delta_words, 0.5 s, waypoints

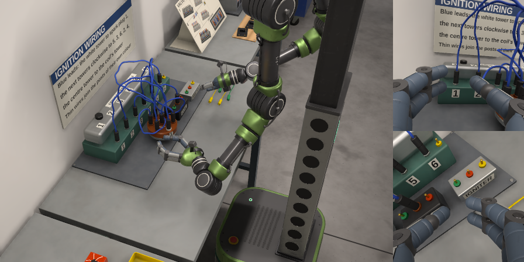R 37 1312 1682, -65 63 42, 71 30 64, 20, tips 0 -19 146, 12 17 146, -12 18 147. L -122 1258 1289, -87 -16 47, 47 0 88, 28, tips 0 23 146, 12 -22 147, -12 -22 147. Base. Camera 1420, 0 68 73, 100 0 0

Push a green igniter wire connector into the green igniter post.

R right 40 down 2 away 86 tipnear 24 cw 20 tipright 17 close 1t500500499i500500500m500500499 L right 0 close 1t500500500i500501500 B500500500
